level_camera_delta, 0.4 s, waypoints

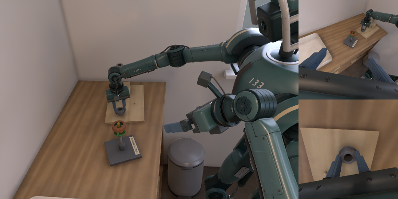R -186 862 1056, 1 100 1, -95 1 -30, 35. L 75 457 513, -54 63 55, 76 9 65, 110. Base. Camera 905, -2 61 79, 100 4 0

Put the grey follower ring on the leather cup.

R504431460500474500493 L500500500 B500500500
